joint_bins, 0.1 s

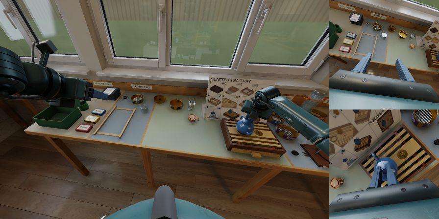R joints 53 51 -48 75 -134 80 53, 587 -460 966, 33 -26 -91, -61 -79 0, 15. L joints 116 72 -95 137 -110 71 60, 443 228 1203, 73 -14 -67, -18 -98 1, 68. Torso joints 473. Base. Head 0 39. Camera 115 0 1412, 78 0 -63, 0 -100 0

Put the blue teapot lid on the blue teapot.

128 128 128 128 128 128 128 24 128 128 128 128 128 128 128 158 128 128 128 128 128 128
